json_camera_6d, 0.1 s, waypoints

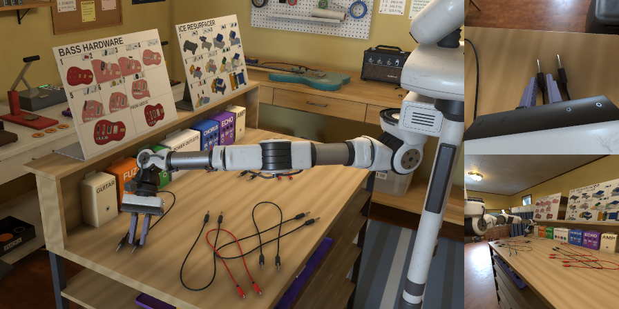R -259 234 1302, -12 96 -25, -99 -9 13, 20. Base. Camera 1600, 3 -92 -39
{"arm": {"position": [-0.259, 0.234, 1.302], "rotation": [-0.099, -0.264, -0.960, -0.988, -0.091, 0.127], "gripper": 0.020}, "base": [0.000, 0.000, 0.000]}

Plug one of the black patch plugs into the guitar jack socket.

{"arm": {"position": [-0.259, 0.234, 1.302], "rotation": [-0.109, -0.253, -0.961, -0.986, -0.093, 0.136], "gripper": 0.001}, "base": [0.000, 0.000, 0.000]}
